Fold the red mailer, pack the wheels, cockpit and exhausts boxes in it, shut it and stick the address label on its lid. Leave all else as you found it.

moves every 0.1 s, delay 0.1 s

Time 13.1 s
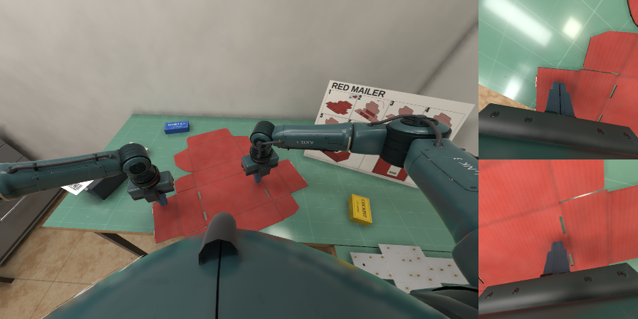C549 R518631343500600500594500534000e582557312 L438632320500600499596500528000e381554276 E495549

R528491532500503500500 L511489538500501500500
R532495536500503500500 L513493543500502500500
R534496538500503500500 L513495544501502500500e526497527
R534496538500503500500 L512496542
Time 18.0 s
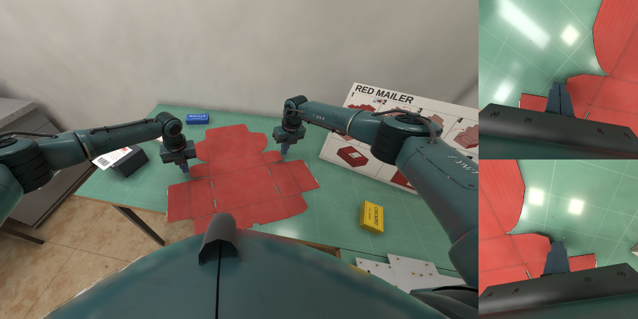C549 R548634378500600500597500525000e579557313 L449634352500600500597500524000e404557296 E495549

R493505498 L507505502
R492492498 L508492502
R490483498 L509483502
R486479497 L513478503
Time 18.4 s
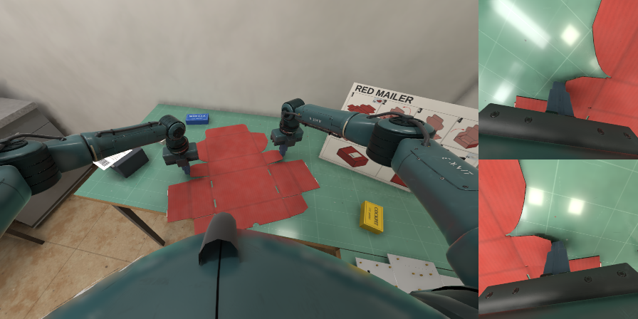C549 R546634377501600500597499524000e577558313 L451635353499600500597501524000e406558297 E495549

R482481495 L518479504
R476484493 L525483506
R470489492 L530487507
R466495491 L534494508e524496512
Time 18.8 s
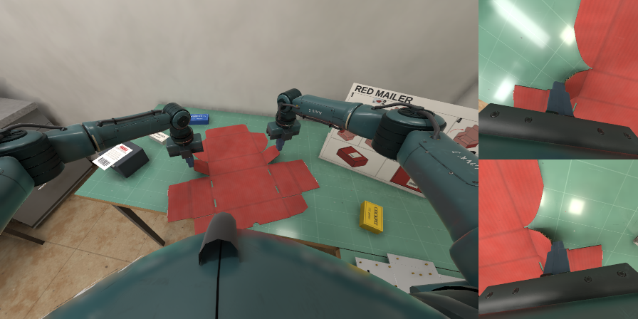C549 R540625376501600501597499524000e578554314 L457626355499600500597501524000e408555300 E495549

R469500492 L531499509
R473499492 L527499507
R475503492 L525503506
R477509494 L523509506
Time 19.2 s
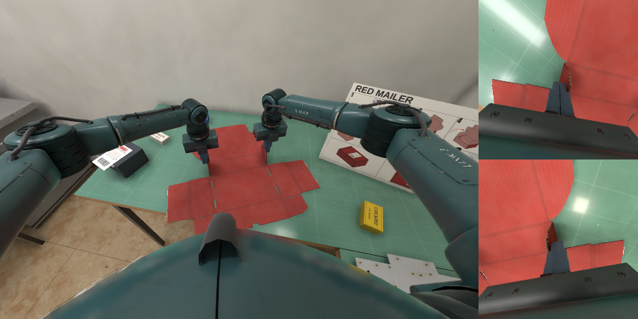C549 R526625372500600500597500525000e572554315 L471626358500600500597500524000e421555304 E495549

R480514495 L520513505
R485516496 L515516504
R489518497 L512518503
R493518498 L507518502
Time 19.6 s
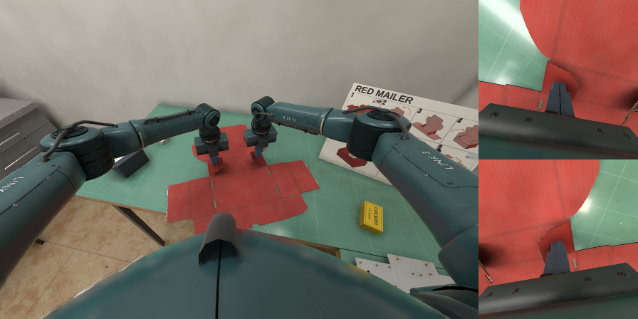C549 R519631370500600500597500525000e567556316 L478631359500600500597500524000e428558305 E495549

R496515499 L504516501
R498509500 L501509500
L500505500
hold
